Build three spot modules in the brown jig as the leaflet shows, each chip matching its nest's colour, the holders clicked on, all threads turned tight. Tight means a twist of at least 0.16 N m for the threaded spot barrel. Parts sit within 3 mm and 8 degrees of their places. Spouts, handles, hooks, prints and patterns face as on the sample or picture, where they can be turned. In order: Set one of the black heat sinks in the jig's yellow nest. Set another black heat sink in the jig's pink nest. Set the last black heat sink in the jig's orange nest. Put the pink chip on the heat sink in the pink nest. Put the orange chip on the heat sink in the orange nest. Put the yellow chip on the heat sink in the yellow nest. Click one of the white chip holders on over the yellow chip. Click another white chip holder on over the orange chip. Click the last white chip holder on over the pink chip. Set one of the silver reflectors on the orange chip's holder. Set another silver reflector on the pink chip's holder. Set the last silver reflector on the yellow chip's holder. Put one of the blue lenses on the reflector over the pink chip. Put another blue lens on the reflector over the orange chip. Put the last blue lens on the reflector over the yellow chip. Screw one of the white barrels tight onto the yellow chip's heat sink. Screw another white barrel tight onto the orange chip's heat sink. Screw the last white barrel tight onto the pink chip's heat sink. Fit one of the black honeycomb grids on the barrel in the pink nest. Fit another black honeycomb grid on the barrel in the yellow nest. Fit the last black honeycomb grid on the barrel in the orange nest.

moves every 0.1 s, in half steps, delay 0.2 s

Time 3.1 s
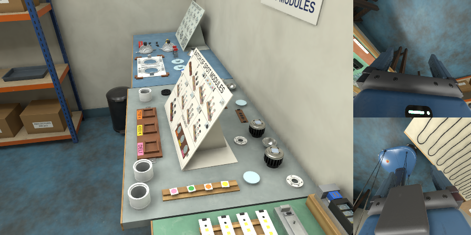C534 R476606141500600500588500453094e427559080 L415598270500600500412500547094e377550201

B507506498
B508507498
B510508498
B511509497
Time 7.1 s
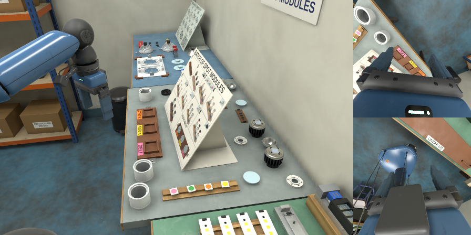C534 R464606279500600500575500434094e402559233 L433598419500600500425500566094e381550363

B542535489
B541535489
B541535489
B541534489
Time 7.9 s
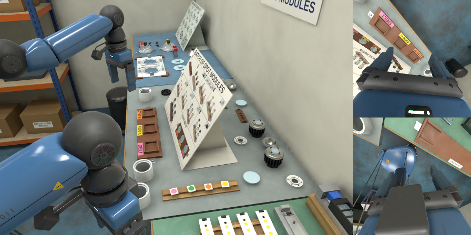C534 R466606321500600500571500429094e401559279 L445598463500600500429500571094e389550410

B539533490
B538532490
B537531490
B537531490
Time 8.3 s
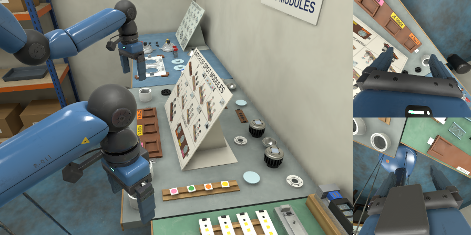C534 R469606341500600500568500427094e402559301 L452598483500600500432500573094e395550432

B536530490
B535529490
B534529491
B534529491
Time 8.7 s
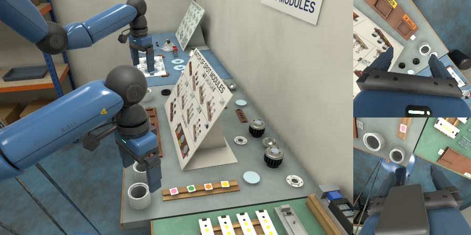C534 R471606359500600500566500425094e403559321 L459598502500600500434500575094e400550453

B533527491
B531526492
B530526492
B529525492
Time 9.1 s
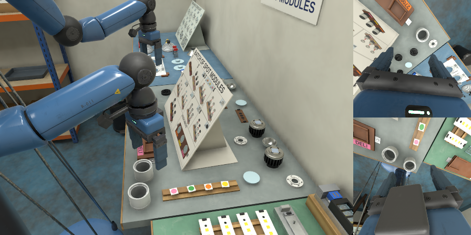C534 R474606376500600500564500423094e405559340 L466598519500600500436500577094e405550471

B528524492
B527523493
B526522493
B524520493
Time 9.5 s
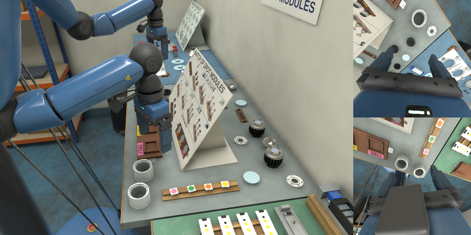C534 R477606391500600500562500421094e407559356 L473598533500600500438500578094e410550487

B523519494
B522519494
B521518495
B519516495
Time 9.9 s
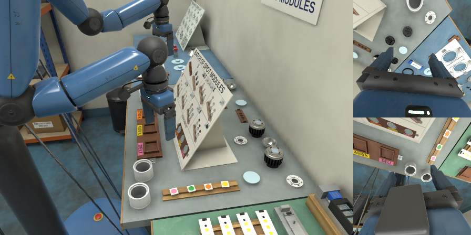C534 R480606403500600500560500420094e409559368 L478598545500600500439500580094e415550500

B518515495
B516514495
B515513496
B513511497
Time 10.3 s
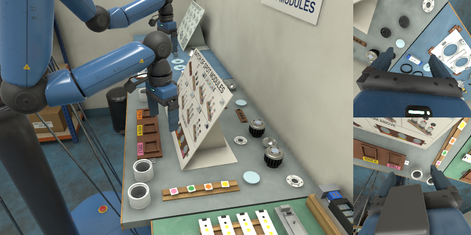C534 R482606412500600500559500419094e411559379 L483598555500600500441500581094e419550510

B512510497
B510509497
B509507497
B508506498
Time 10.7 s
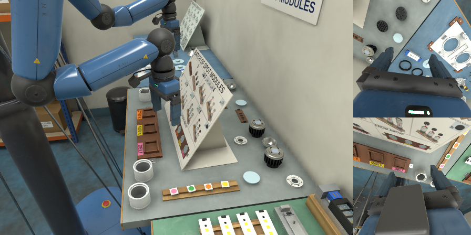C534 R484606418500600500558500419094e412559385 L486598561500600500442500581094e421550516

B506505499
B504504499
B503502499
hold
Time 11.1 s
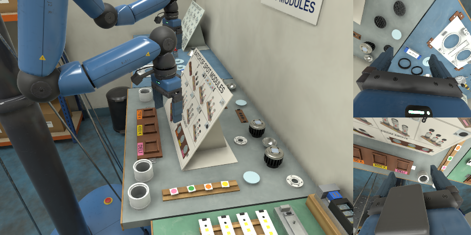C534 R485606422500600500558500418094e413559389 L488598565500600500442500581094e423550520

hold
hold
E499506
E497526
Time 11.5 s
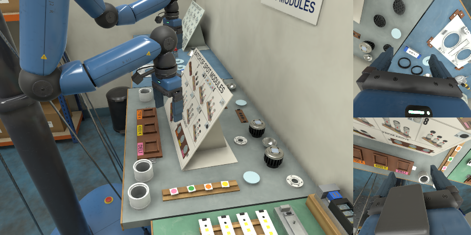C534 R485606422500600500558500418094e413559389 L488598565500600500442500582094e423550520

E493553
E491571
E491568
E494546
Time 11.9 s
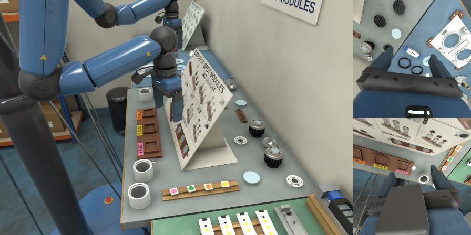C534 R485606422500600500558500418094e413559389 L488598565500600500442500582094e423550520

hold
hold
hold
hold
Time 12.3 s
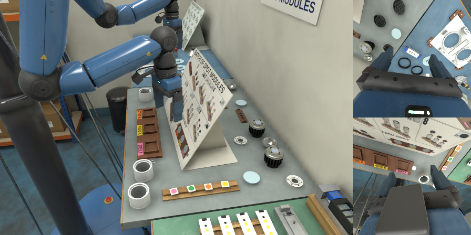C534 R485606422500600500558500418094e413559389 L488598565500600500442500582094e423550520

hold
hold
L500486500
L500470496501500498500
L500450484503500495500
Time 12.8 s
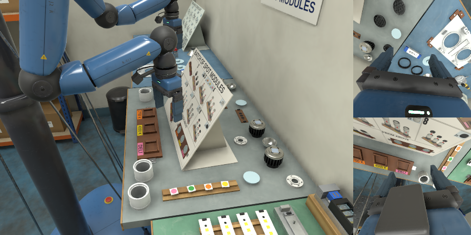C534 R485606422500600500558500418094e413559389 L488597565500600500442500582094e423550520

L499436469508500491500
L500430456512500484500
L498432446515500478500
L500442452515500477500
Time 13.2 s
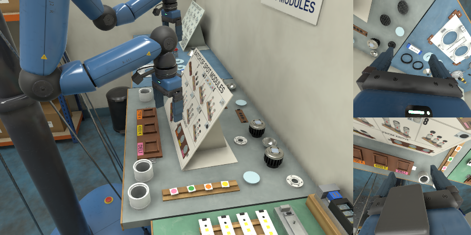C534 R485606422500600500558500418094e413559389 L488584559508600506442500582094e420553515

L500454463514500480500
L501470478510500487500
L502484488507500492500
L503494495
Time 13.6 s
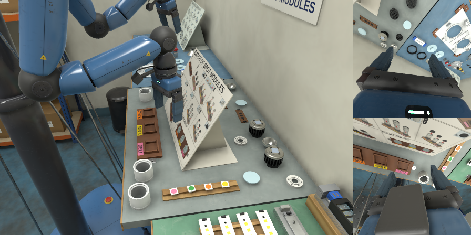C534 R485606422500600500558500418094e413559389 L488573550523596516442500582094e414557509

hold
hold
hold
hold
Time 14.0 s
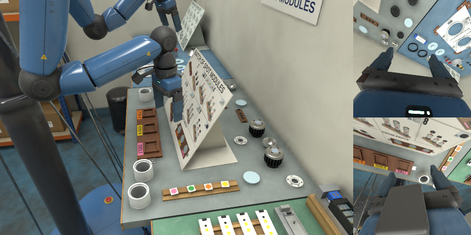C534 R485606422500600500558500418094e413559389 L488573550524596517442500582094e414558508

B501500494
B502500483
B503500471
B503500460
B504500450
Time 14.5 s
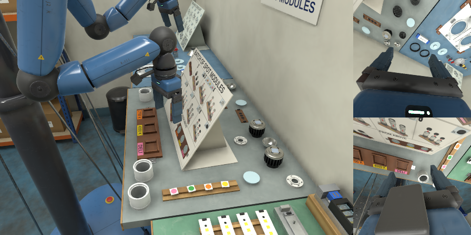C534 R484606418500600500554500416094e411559389 L494573546525596516446500584094e418558508

B505500442
B506499435
B507499430
B507500426
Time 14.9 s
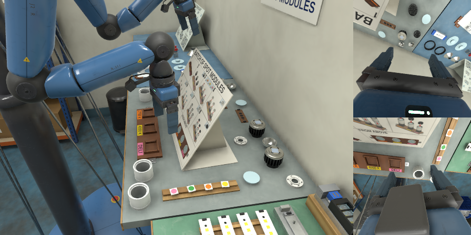C534 R482606404500600500538500408094e405559388 L514573528527596511462500592094e432558504

B507500424
B507499425
L498498500 B507499428
B506500432
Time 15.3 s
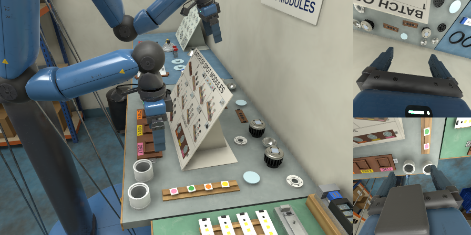C534 R475606386500600500516500401094e396559388 L535573499529596505484500599094e450557495

B505500437
B505500445
B504500455
B503500465
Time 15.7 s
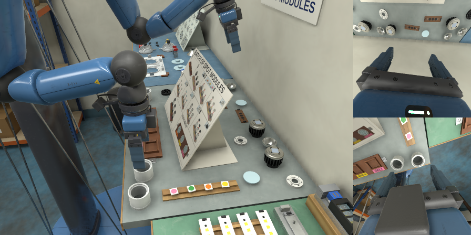C534 R466606373500600500496500400094e389559390 L547573472529596499504500600094e462557484

B502500476
B501500488
hold
hold
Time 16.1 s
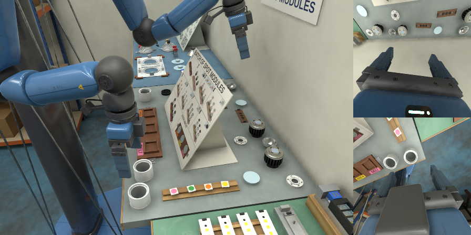C534 R462606368500600500488500401094e386559392 L550573460529596497511500599094e467557479

hold
hold
hold
hold
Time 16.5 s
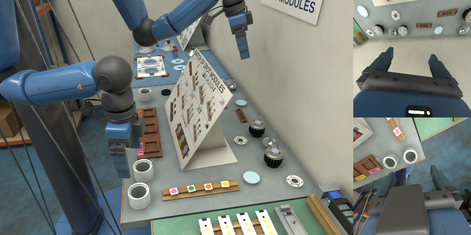C534 R462606368500600500488500401094e386559392 L550573461529596497511500599094e467557480

R500504500 L500504500
R500518500e500518500 L500518500e500518500
R498534500e500536500 L500534500e500536500
R500546500e498544500 L500546500e498544500
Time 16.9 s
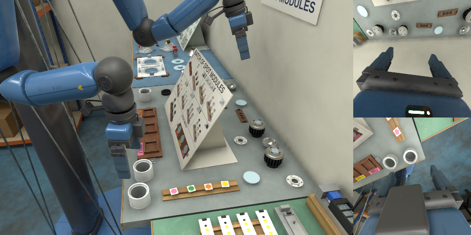C534 R462608368500600500488500401094e386561392 L550574461529596497511500599094e466559480

R502548500e498540500 L500548500e496544501
R500546500e500540500 L500546500e496542501
R498542500e500540500 L500540500e500540500
R498534500e500540500 L500534500e502540500
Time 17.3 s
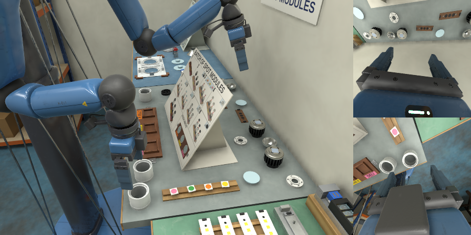C534 R462619368500600500488500401094e386570392 L550585461529596497511500599094e466569480

R500522500e502538500 L500522500e506536499
R500508500
hold
hold
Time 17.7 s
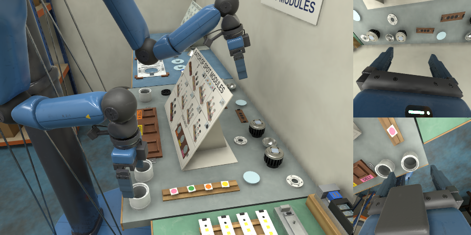C534 R462624368500600500488500401094e386577392 L550590461529596497511500599094e467575479

L498502500
hold
L500504498500500502480
L503512495499498506500
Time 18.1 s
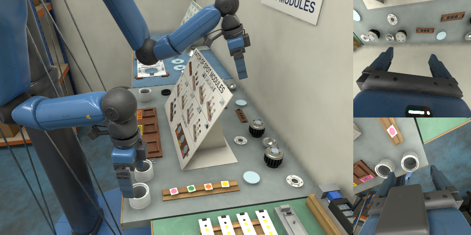C534 R462624368500600500488500401094e386577392 L550590461529596497511500599094e467575480

L510526488501494512500
L517548476500488518500
L525566464499484525500
L532578458499482525500
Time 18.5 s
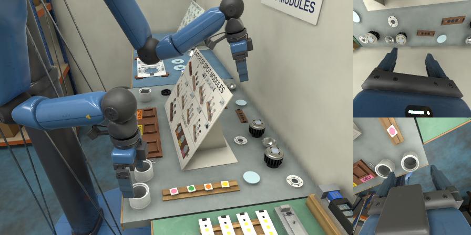C534 R462624368500600500488500401094e386577392 L552597458520598498506501600074e471573478

L535586455499482523500
L535588455500482518500
L535584462501488514500
L535574474500500510500
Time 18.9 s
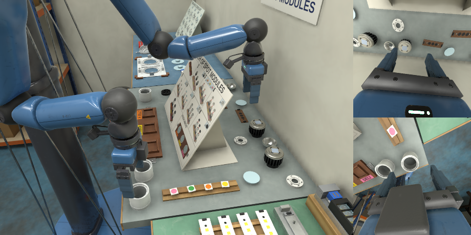C534 R462624368500600500488500401094e386577392 L560615448502600500492500600074e482565472

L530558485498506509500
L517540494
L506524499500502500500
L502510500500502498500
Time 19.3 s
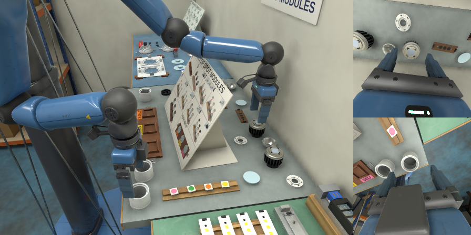C534 R462624368500600500488500401094e386577392 L565629444495600500493500600074e494554468

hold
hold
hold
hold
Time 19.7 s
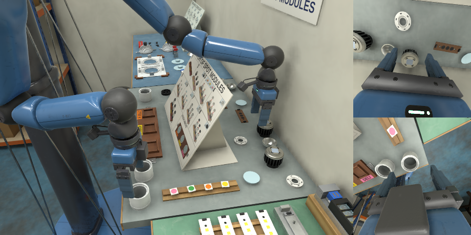C534 R462624368500600500488500401094e386577392 L566630444496600500494500600074e494554468

L498486500
L492468502
L482444504502502498500
L471424506503504495500
L461412507504504491500
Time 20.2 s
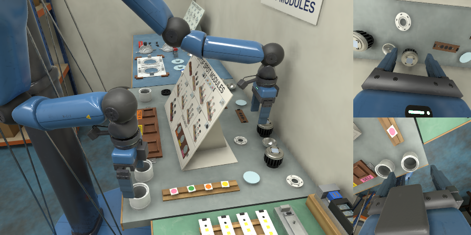C534 R462624368500600500488500401094e386577392 L565625445496600500494500600074e490558469

L454410506505502485500
L452412505503500477500
L455418502501500469500
L459424499500498465500
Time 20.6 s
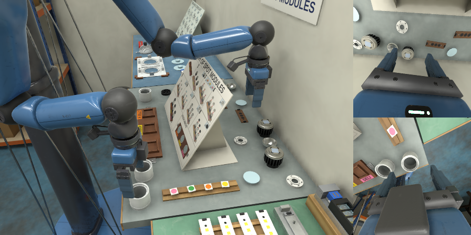C534 R462624368500600500488500401094e386577392 L556606446507600502496498600074e477568471

L461430498500496465500
L460430496500496465500
L456430497500496465500
L445434500502496465500
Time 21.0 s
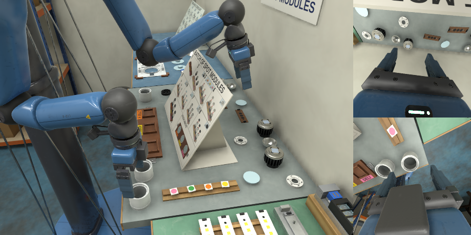C534 R462624368500600500488500401094e386577392 L547590446533595503494499600074e464575473

L431444501505496468500
L415470504507494476500
L406500511506492489500
L409534516499492504500
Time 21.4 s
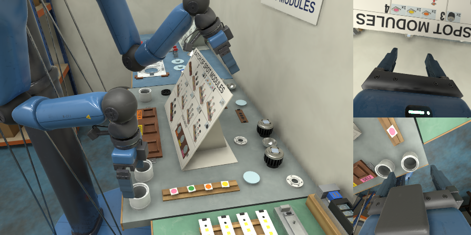C534 R462624368500600500488500401094e386577392 L533576446555583506490499600074e448581476

L418562518494490518500
L426582518492490526500
L433588519493492532500
L439588520494496536500
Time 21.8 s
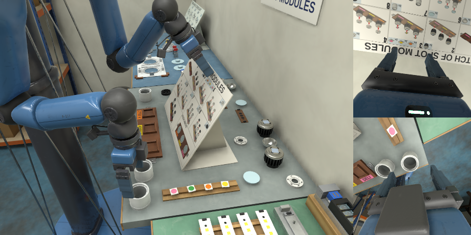C534 R462624368500600500488500401094e386577392 L514585449550586509483500599074e434583486

L442584517494500536500
L444582516494502536500
L448578516494504536500
L456566512495506532500
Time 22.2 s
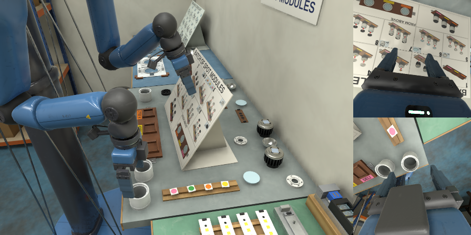C534 R462624368500600500488500401094e386577392 L500605454525597505481500598074e426583492

L463552510495506526500
L473536508498504517500
L485522505498500511500
L492510502499500504500
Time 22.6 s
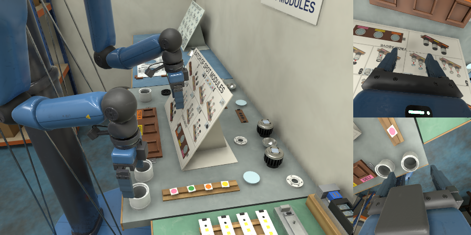C534 R462624368500600500488500401094e386577392 L491619456503600501485500599074e422583494

hold
hold
hold
R500494500 L502494500
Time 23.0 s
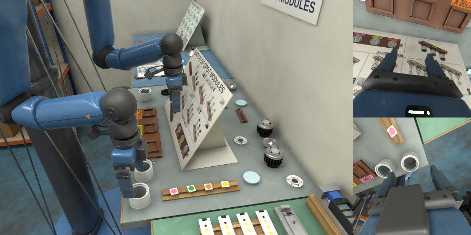C534 R462624368500600500488500401094e386577392 L489621457500600500485500599074e422583494

R500482500e500482500 L500482500e502482500
R500466500e500464500 L500466500e500464500
R500460500e500456500 L500458500e500456500
R500462500e500460500 L500462500e500460500
R500474500e500472500 L500474500e500472500
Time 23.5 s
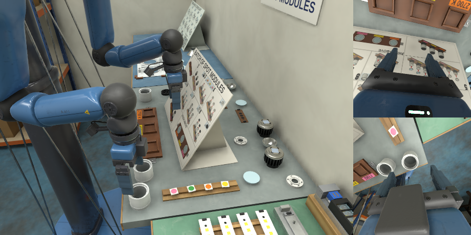C534 R462619368500600500488500401094e387571392 L490615457500600500485500599074e422576494

R500490500
hold
R500498500
L500498500
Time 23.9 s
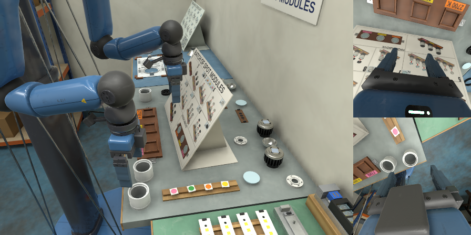C534 R462614368500600500488500401094e387567392 L489611457500600500485500599074e422573494

hold
L502496500
L508488498499502496500
L518476498500504490500
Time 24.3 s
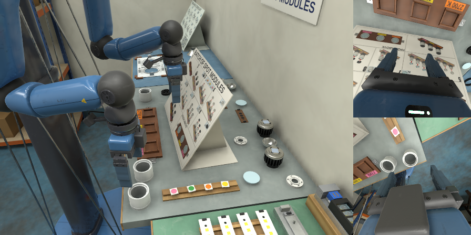C534 R462614368500600500488500401094e387567392 L490610457500600500485500599074e422573493

L532456495500506482500
L547438492499506476500
L559424491500508471500
L565418490501510469500
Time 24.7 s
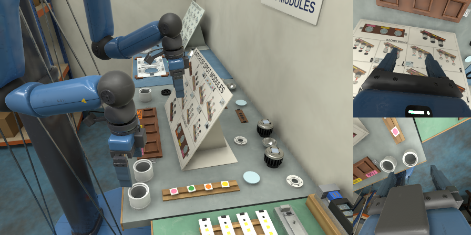C534 R462614368500600500488500401094e387567392 L497601455513599499489502599074e424573492

L569418489501510469500
L574422490502510473500
L582432490503508479500
L588450489503504485500
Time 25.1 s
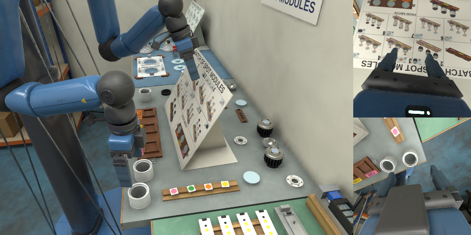C534 R462614368500600500488500401094e386567392 L512583453535594498498503600074e434573487

L594482489501498496500
L596512489499494504500
L592534490498492511500
L586550491497492513500
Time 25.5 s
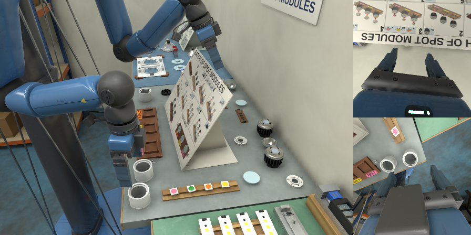C534 R462614368500600500488500401094e386567392 L532579451539592499497502600074e451571479

L580560491497492513500
L574566490499490513500
L569572489498492511500
L568576491500492508500
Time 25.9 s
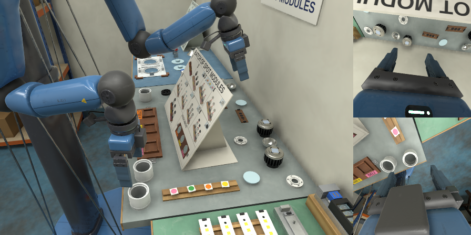C534 R462614368500600500488500401094e386567392 L551591449529596501491502600074e465565475

L563582490499494506500
L557584489501496504500
L551588489
L543588489502498498500
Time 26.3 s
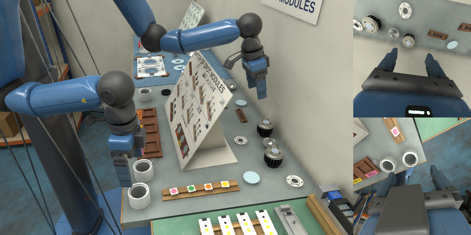C534 R462614368500600500488500401094e386567392 L565608447523597502486501599074e477559472

L531582491
L519568494
L507548496500500498500
L502528500
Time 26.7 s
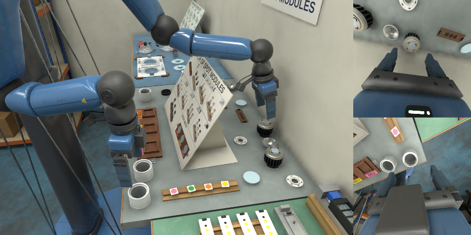C534 R462614368500600500488500401094e386567392 L573626445524597503485500599074e485552469

L498512500
hold
hold
hold
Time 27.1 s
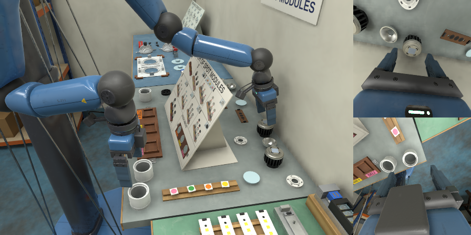C534 R462614368500600500488500401094e386567392 L573629445525597503485500599074e486551469

hold
L504508499500500502500
L504518499
L504528499
L500538500
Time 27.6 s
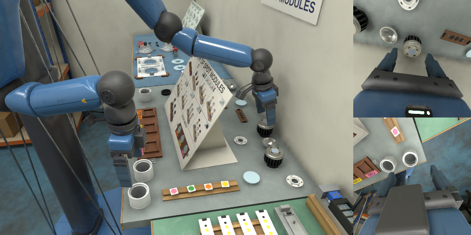C534 R462614368500600500488500401094e387567392 L574631444524597503485500599074e488549468

L500530500
L500520500500500500476
hold
hold
